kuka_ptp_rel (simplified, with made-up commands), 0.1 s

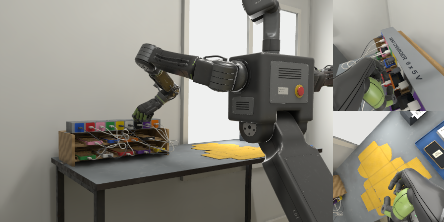R joints 115 79 -113 76 -52 77 -120, 471 -421 264, -4 91 -41, 55 -33 -77, 8, tips 17 30 107, 18 64 108, 6 44 74, -10 40 66, -21 39 59. L joints 109 30 -124 93 -112 91 -13, 577 269 173, 45 5 -89, 8 -100 -1, 10, tips 18 -29 106, 18 -65 107, 6 -43 74, -10 -40 66, -21 -39 59. Torso joints 418. Base. Camera -830 940 303, 86 -50 -5, -50 -87 1

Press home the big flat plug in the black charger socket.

R: GRIP(8.5)
L: PTP_REL {A1 -0.48, A2 -0.64, A3 0.09, A4 -0.48, A5 0.00, A6 -0.02, A7 0.32}
L: GRIP(10.5)
